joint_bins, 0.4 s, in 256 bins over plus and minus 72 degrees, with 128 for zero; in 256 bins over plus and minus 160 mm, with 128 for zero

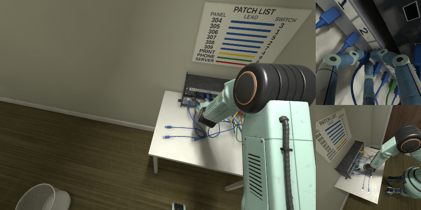R joints -10 44 111 23 -37 51, 620 57 87, 79 -9 -61, 20 -90 38, 16, tips 0 -18 147, 12 6 145, -15 10 146. Torso joints 266. Base. Camera 47 226 758, 61 13 -79, 21 -98 0

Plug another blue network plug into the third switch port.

127 128 133 127 123 130 52 128 128 128 132 131 128 128 128 128 128 128 128 128
